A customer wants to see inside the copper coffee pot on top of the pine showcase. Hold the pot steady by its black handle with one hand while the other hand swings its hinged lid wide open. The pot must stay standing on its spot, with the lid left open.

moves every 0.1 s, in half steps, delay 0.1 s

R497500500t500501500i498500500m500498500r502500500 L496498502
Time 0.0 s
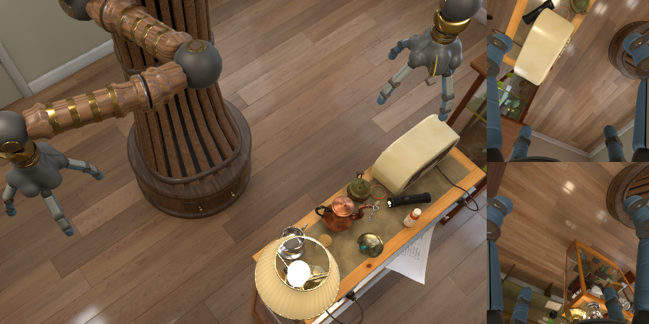C563 R386775368500600500590500544196t500390679i609500679m500609679r391500679e474715419 L615757437500600500410500456195t500610679i610500679m500390679r390500679e610708540

Rt500505501i492500502m500492502r508500502
Rt500529508i481500505m500481505r519500505
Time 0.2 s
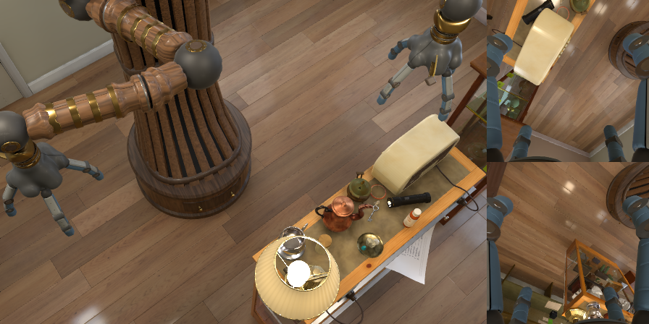C563 R386775367500600500590500544196t500391679i608500679m500608679r392500679e474715419 L615757438500600500410500456195t500610679i610500679m500390679r390500679e610708540

Rt500529508i481500505m500481505r519500505
Rt500526505i481500504m500481504r519500504
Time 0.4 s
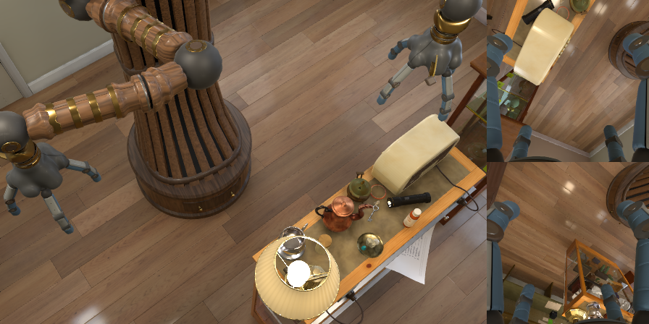C563 R386775367500600500590500544171t500407684i597500682m500597682r403500682e474715420 L615757438500600500410500456195t500610679i610500679m500390679r390500679e610708540

Rt500513501i481500503m500481503r519500503
Rt500508500i481500502m500481502r519500502
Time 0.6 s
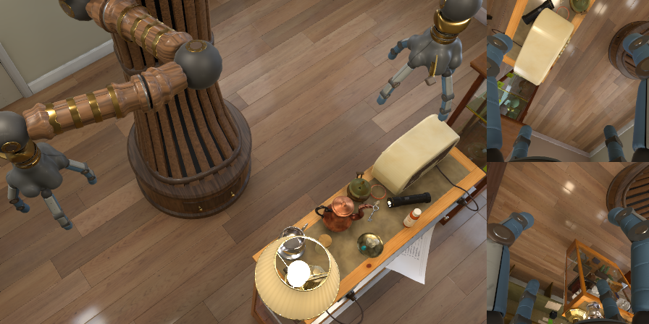C563 R386775367500600500590500544145t500422687i587500684m500587684r413500684e474715420 L615757438500600500410500456195t500610679i610500679m500390679r390500679e610708540

Rt500508499i481500501m500481501r519500501
Rt500508499i481500500m500481500r519500500
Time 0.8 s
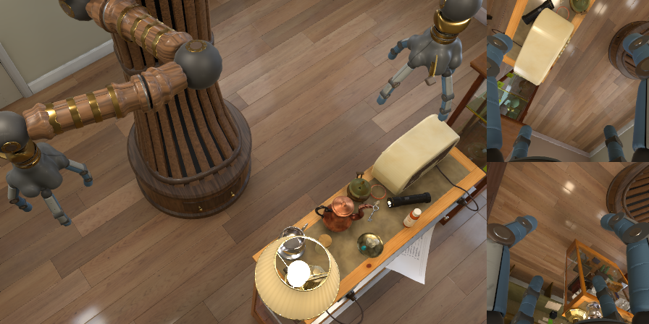C563 R386775367500600500590500544128t500427687i575500686m500575686r425500686e474715420 L615757438500600500410500456195t500610679i610500679m500390679r390500679e610708540

Rt500509498i481500499m500481499r519500499
Rt500510497i481500498m500481498r519500498
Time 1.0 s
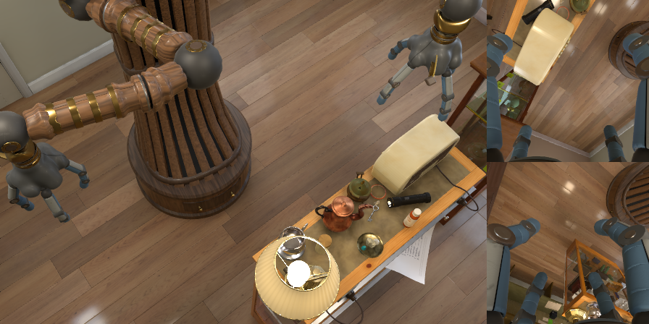C563 R386775367500600500590500544111t500433686i563500686m500563686r437500686e474715420 L615757438500600500410500456195t500610679i610500679m500390679r390500679e610708540

Rt500511496i482500497m500482497r518500497
Rt500511495i482500496m500482496r518500496
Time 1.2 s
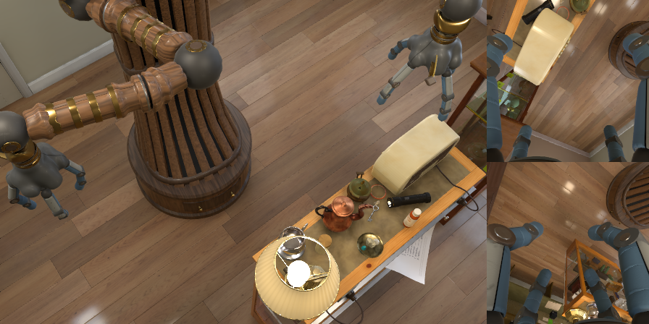C563 R386775367500600500590500544093t500439684i552500685m500552685r448500685e474715420 L615757438500600500410500456195t500610679i610500679m500390679r390500679e610708540

Rt500509495i482500495m500483495r518500495
Rt500505497i486500496m500485496r514500496
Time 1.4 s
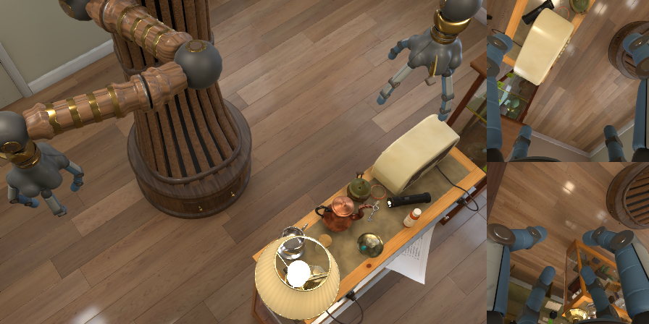C563 R386775367500600500590500544075t500447681i541500682m500541682r459500682e474715420 L615757438500600500410500456195t500610679i610500679m500390679r390500679e610708540

R496500502t500502499m500486496
R493500502m500488497
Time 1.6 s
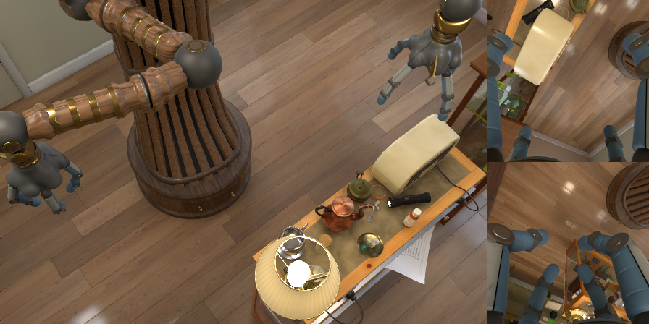C563 R386775367500600500590500544065t500450679i534500680m500534680r466500680e474715420 L615757438500600500410500456195t500610679i610500679m500390679r390500679e610708540

Rm500488496
R495498503m500488496
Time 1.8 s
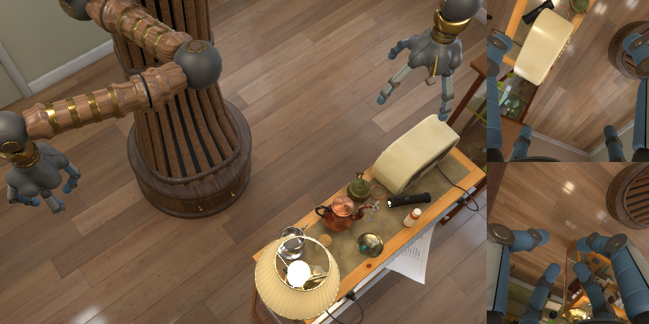C563 R385775368500600500590500544055t500450679i530500679m500525678r470500679e474715419 L615758438500600500410500456195t500610679i610500679m500390679r390500679e610708540

Rm500488496
Rm500489496
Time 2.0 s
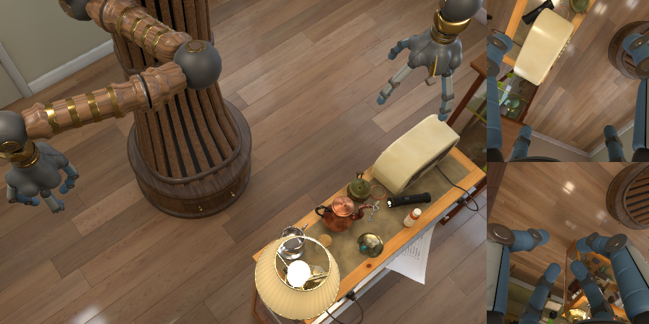C563 R385775368500600500590500544048t500450679i530500679m500518675r470500679e474715419 L615757437500600500410500456195t500610679i610500679m500390679r390500679e610708540

R497500500m500489495 Lt500498501i499500501m500501501r501500501
Rm500488495 Lt500475509i487499506m500513506r513499506
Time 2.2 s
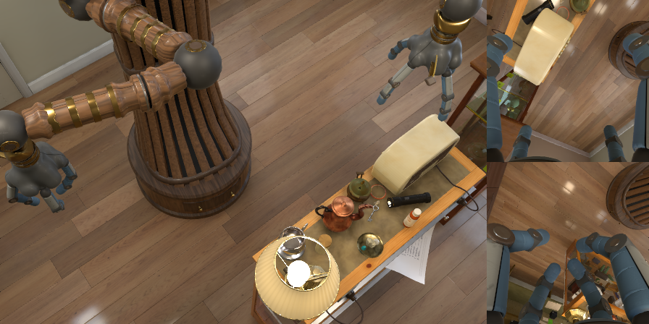C563 R385775368500600500590500544043t500450679i530500679m500512674r470500679e474715419 L615757438500600500410500456195t500610679i610500679m500390679r390500679e610708540

Rm500489494 Lt500436512i470497510m500530510r530498510
Rm500489494 Lt500402500i445496511m499555512r555497511
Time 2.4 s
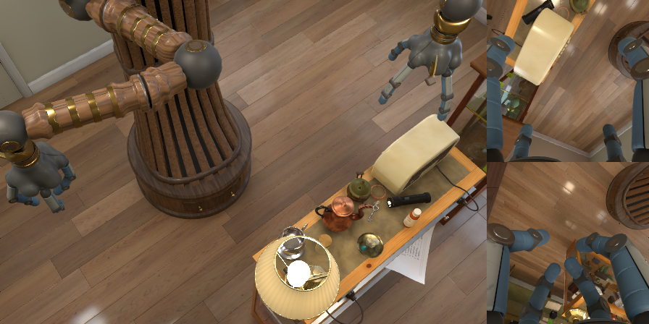C563 R385775368500600500590500544034t500450679i530500679m500504670r470500679e474715419 L615757437500600500410500456180t500596685i604500682m500396682r396500682e610708540

Rm500489493 Lt500388472i435496506m499565506r565497506
Li454497502m499547502r546498502
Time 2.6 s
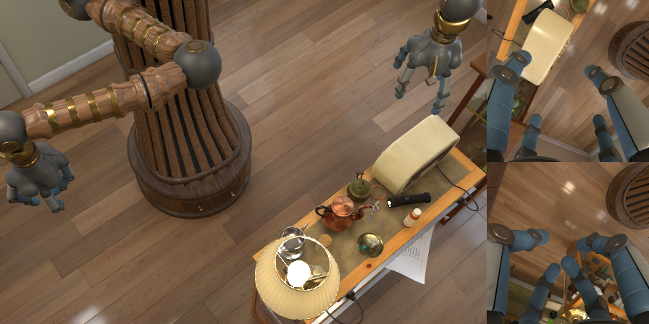C563 R385775368500600500590500544028t500450679i530500679m500498666r470500679e474715419 L615758437500600500410500456083t500529689i572497690m500427691r428498690e610708540

Lt500462478i476499499m500525499r524499499
Rm500498499 Lt500491493r508500499
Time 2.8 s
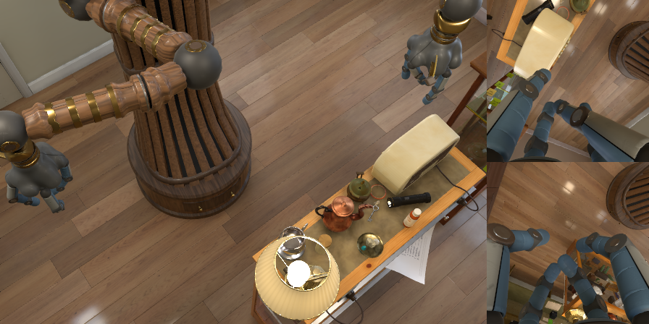C563 R385775368500600500590500544023t500450679i530500679m500492663r470500679e474715419 L615757438500600500410500456000t500476664i541495691m499459691r459496691e610708540

Lt500503502i493501495m500509494r507501495
Lt500512509i490503480m500511479r510502480
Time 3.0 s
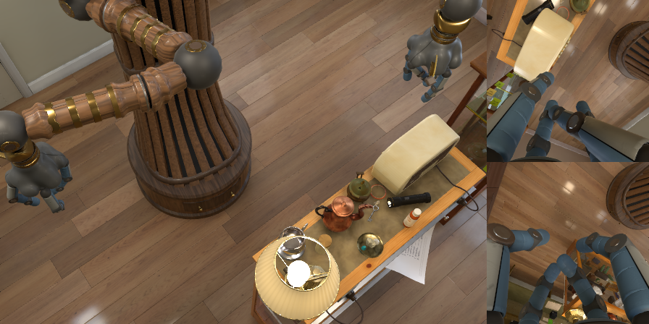C563 R385775368500600500590500544022t500450679i530500679m500492662r470500679e474715419 L615757438500600500410500456000t500474662i538495690m499462691r462496690e610708540

Lt500525516i494504457m501506456r510503458
Lt500519512i503504449m501496449r497503449
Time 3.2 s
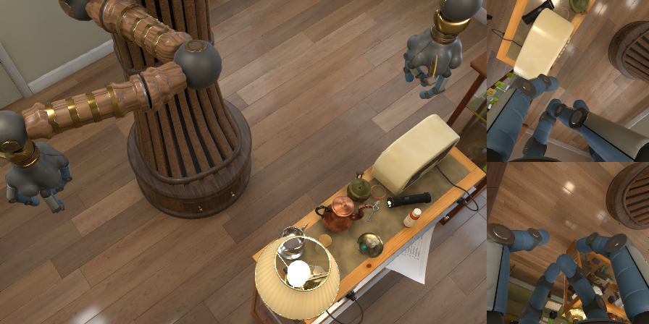C563 R385775368500600500590500544022t500450679i530500679m500491662r470500679e474715419 L615757437500600500410500456000t500477665i529496684m499471685r471497684e610708540

Lt500515509i508502466m501499461r491502466
Lt500508504i508501486m500498479r490501486
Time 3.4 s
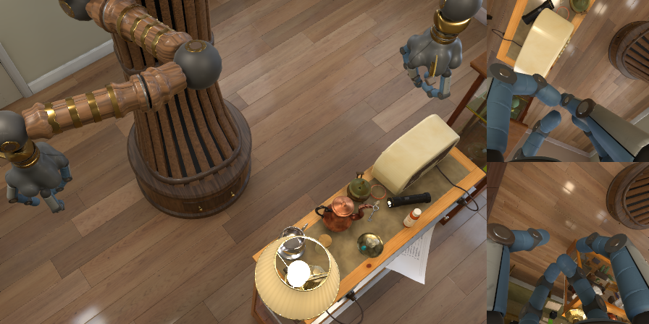C563 R385775368500600500590500544022t500450679i530500679m500491662r470500679e474715419 L615757437500600500410500456003t500494676i527499642m500471643r475500643e610708540

Li506500497m500496494r494500497
Li503500496r497500496
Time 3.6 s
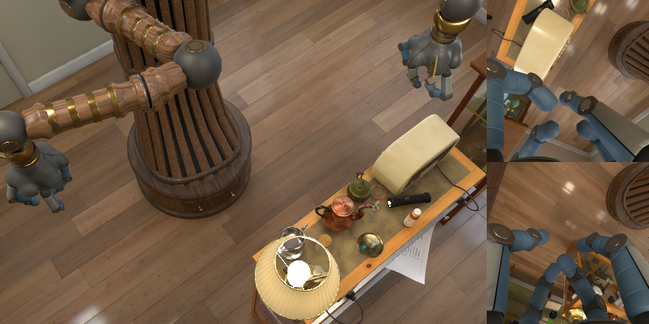C563 R385775368500600500590500544022t500450679i530500679m500491662r470500679e474715419 L615757437500600500410500456008t500497677i532500636m500469634r468500636e610708540

R499500502 L497498500r498500496
R510504503500502497500 L495500496500498500500
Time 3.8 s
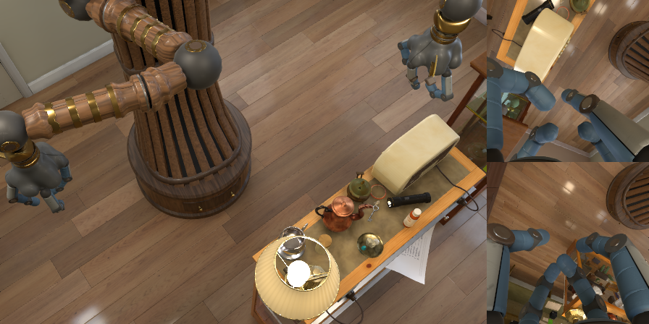C563 R385775368500600500590500544022t500450679i530500679m500491662r470500679e474715419 L615757437500600500410500456013t500500678i534500634m500467632r467500635e610708540

R526508503501502493500 L492504491499496502500
R546512503501504488500 L488508483498494506500
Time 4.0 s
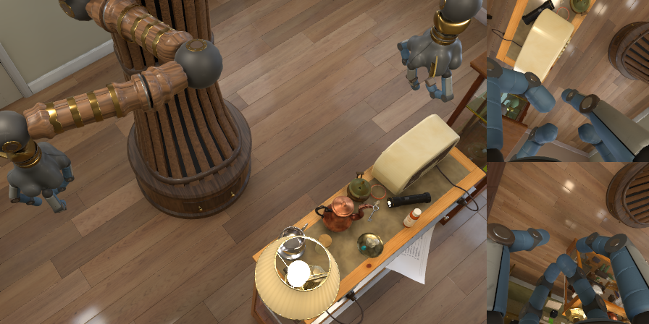C563 R387776368501600500590499543022t500450679i530500679m500491662r470500679e475715420 L615758437499600500411500455014t500500679i534500632m500466633r466500632e610708540

R565518505502506484500 L485514478498492509500
R581524507503508480500 L484518472497488510500
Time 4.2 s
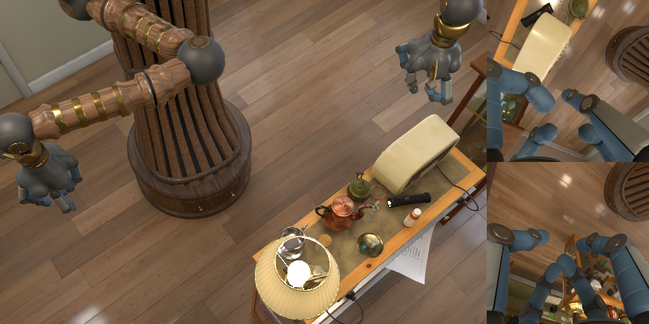C563 R394777368506600501591494542022t500450679i530500679m500491662r470500679e476714422 L613759434497600499412497453014t500500679i534500632m500466633r466500632e610709538

R592526509506508477500e518466535 L479520468496486512500
R594526510506508477500e514450537 L478522467496486512500
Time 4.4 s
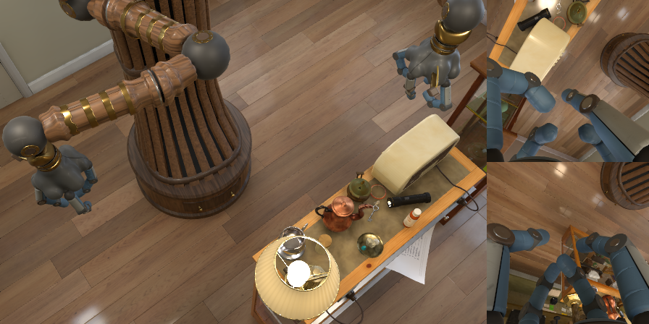C563 R404780369514599502591487539022t500450679i530500679m500491662r470500679e479713425 L612762431493600498415493449014t500500679i534500632m500466633r466500632e611711536

R594524510506508477500 L478522467496486512500
R594526510504510475500 L478520467496488512500
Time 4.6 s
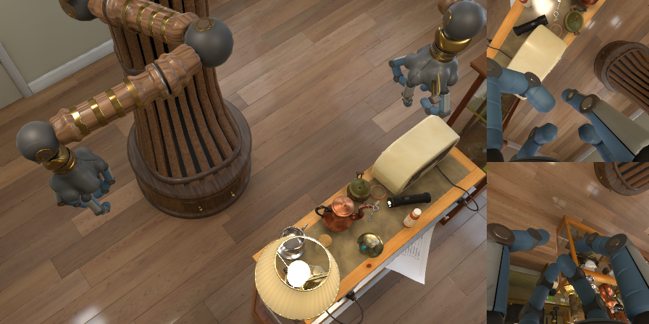C563 R415783370522597504591478536022t500450679i530500679m500491662r470500679e481708429 L610764427488599496418488444014t500500679i534500632m500466633r466500632e611714533

R592528509504510475500 L479522466496488512500
R592526509503510477500 L480522467497486510500
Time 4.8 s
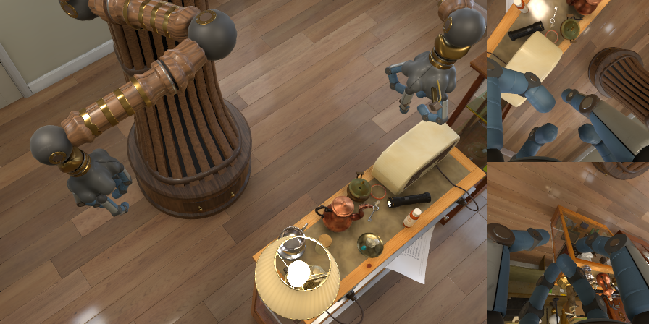C563 R426786371531595504590469532022t500450679i530500679m500491662r470500679e483706433 L607767423483598494421483441014t500500679i534500632m500466633r466500632e611716531

R594526510503508477500 L480522467497486510500
R594528510504508475500 L480520467494486511500
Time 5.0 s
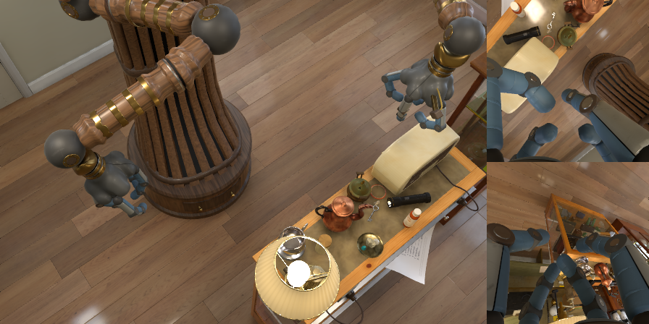C563 R437789372539592504588462528022t500450679i530500679m500491662r470500679e484705436 L605769419480598493425480437014t500500679i534500632m500466633r466500632e611719528

R594528510504510475500 L478520467494486511500
R594526510504510475500 L478520467496488512500
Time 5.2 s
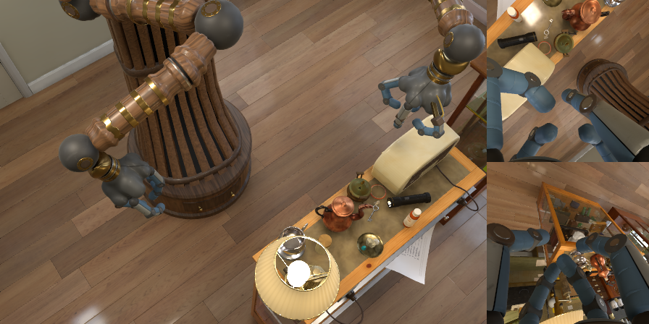C563 R448792373547588505585453524022t500450679i530500679m500491662r470500679e486704439 L604772415476597490430476433014t500500679i534500632m500466633r466500632e611722526

R594526510504508475500 L478522467496488512500
R593526507504508475500 L479522466496486512500
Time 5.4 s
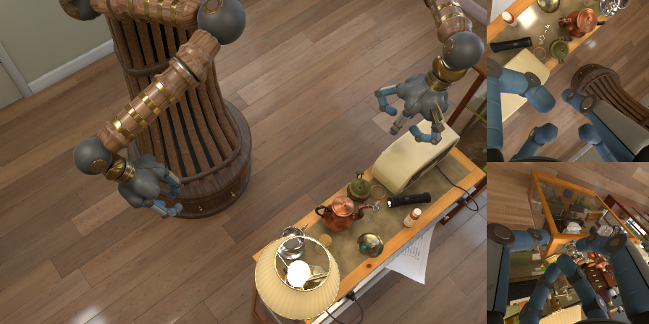C563 R459795374555584505581446521022t500450679i530500679m500491662r470500679e487703442 L601775412472595488434472430014t500500679i534500632m500466633r466500632e611725524

R593528507505510478500 L479522466496486512500
R594528510503510477500e512510520 L479522468496486512500
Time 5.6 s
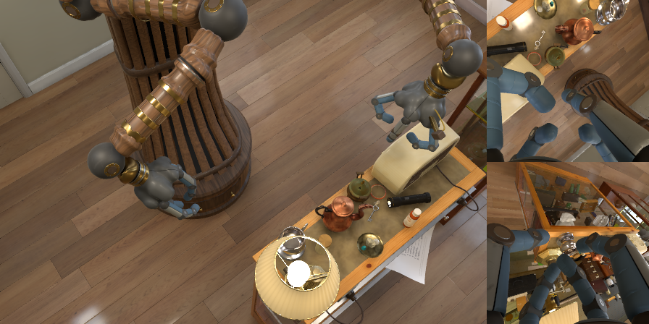C563 R470798375562578505577438517022t500450679i530500679m500491662r470500679e488703444 L599777407468594485440468427014t500500679i534500632m500466633r466500632e611727522

R594528510503510477500e512512517 L479522468496486512500
R592526509503510477500e513520516 L479522468494486511500
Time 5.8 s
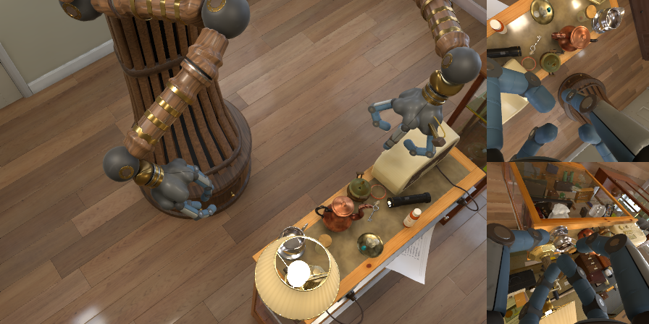C563 R478800376567574504573433514022t500450679i530500679m500491662r470500679e490703447 L597779405466592483444465425014t500500679i534500632m500466633r466500632e610731520

R595526509504510475500e518530516 L478520467494486511500
R594530510504510475500e514528514 L478522467496486512500
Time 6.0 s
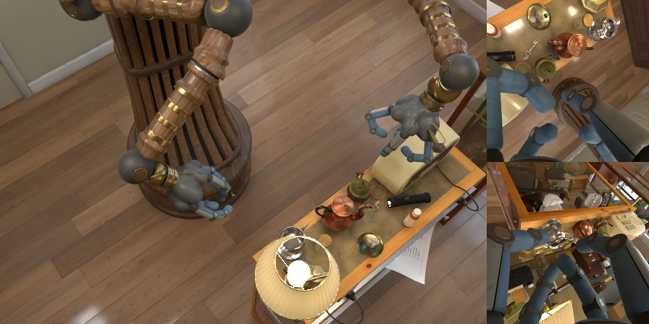C563 R489803377573568502568427510022t500450679i530500679m500491662r470500679e491705449 L596782401463590479449461423014t500500679i534500632m500466633r466500632e610734518

R595530509503510477500e510520510 L480522467496488512500
R595528509503510477500e506518505 L479522468496488512500
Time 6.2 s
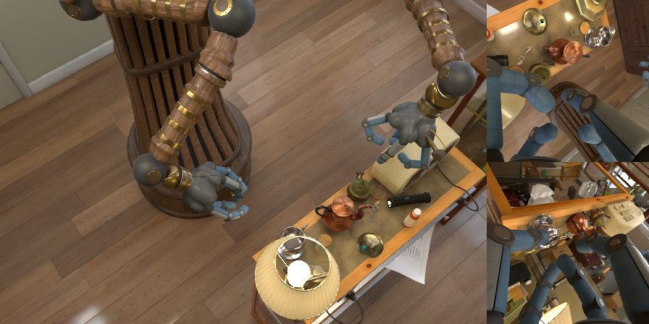C563 R503807378580560501560420506022t500450679i530500679m500491662r470500679e493707451 L593785396459588475457457421014t500500679i534500632m500466633r466500632e610737517

R592526509503510477500e508520506 L478520467496486512500
R582524509503510480500 L479518471497488510500
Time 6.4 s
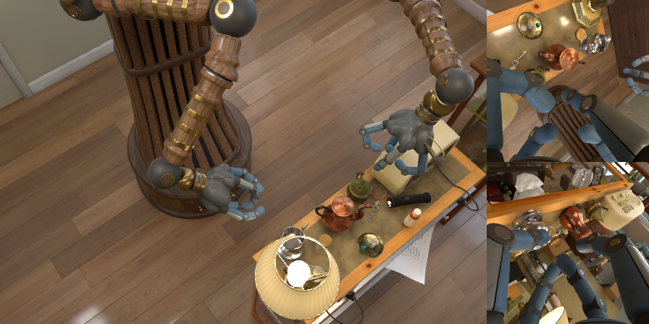C563 R514810379585553499553415502022t500450679i530500679m500491662r470500679e494709452 L591788392456586472462455419014t500500679i534500632m500466633r466500632e609740515

R568522508504508482500 L483516476497490508500
R545514505501506488500 L488510483496492505500
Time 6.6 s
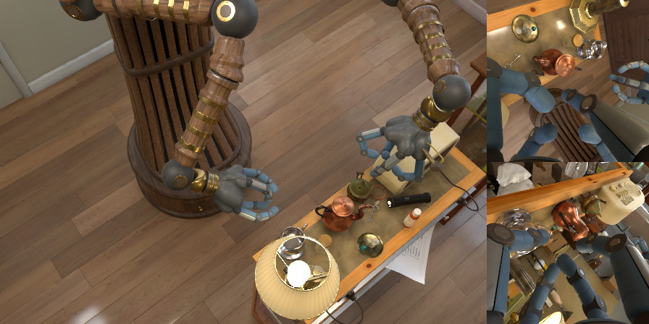C563 R523812380589546497546411499022t500450679i530500679m500491662r470500679e495710453 L589790389454584470468453418014t500500679i534500632m500466633r466500632e608743514

R524508501501504493500 L492504491498496503500
L494500498499498502500
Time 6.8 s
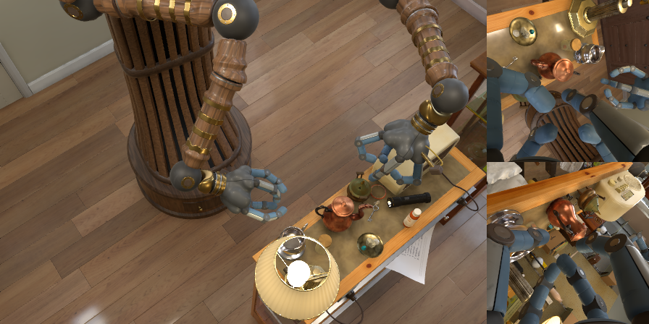C563 R528814380590543496543410498022t500450679i530500679m500491662r470500679e495712453 L588791387454582468471451418014t500500679i534500632m500466633r466500632e608745513

R498500499498500499500
hold
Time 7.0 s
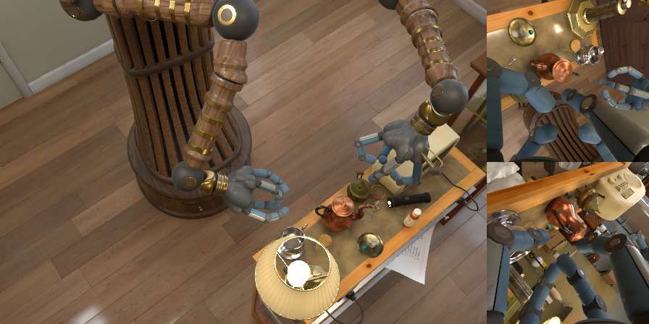C563 R529814380591542496542409497022t500450679i530500679m500491662r470500679e495712453 L588791386453582467471451418014t500500679i534500632m500466633r466500632e608745513

hold
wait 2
L495496503
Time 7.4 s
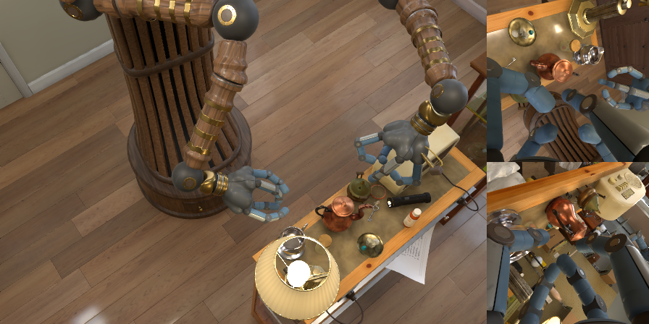C563 R529814380591542496542409498022t500450679i530500679m500491662r470500679e495712453 L588791387453582467471451418014t500500679i534500632m500466633r466500632e608745513

R497496500 L493494502
hold
